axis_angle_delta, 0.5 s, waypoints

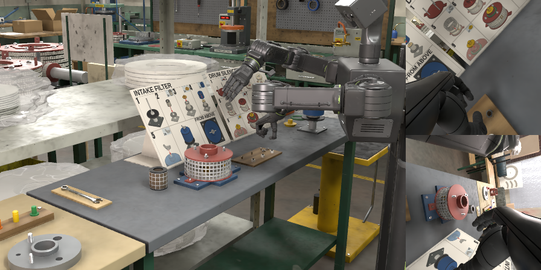R 491 -126 232, 53 -8 -84, 16 99 0, 72, tips 13 -3 104, 18 82 105, 4 81 105, -11 82 102, -23 82 89. L 362 -211 51, 0 1 -100, -79 62 1, 12, tips 14 -22 90, 14 -57 92, 6 -37 63, -8 -34 55, -18 -33 50. Base. Camera 388 1690 614, 11 -95 -28, -99 -12 1

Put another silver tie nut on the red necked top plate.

right position: 0.0 0.0 0.0; gripper: 7.2; thumb: 0.0 -0.1 0.0; index: 0.0 0.0 -0.1; middle: 0.0 0.1 0.0; ring: 0.0 -0.1 0.0; little: 0.0 0.0 0.0
left position: -0.2 0.1 -4.5; rotation: -0.36 0.02 -0.93 1.0; gripper: 1.2; thumb: 0.0 -0.1 0.0; middle: 0.0 0.0 0.0; ring: 0.0 0.0 0.0; little: 0.0 0.0 0.0
base: 0.0 0.0 0.0
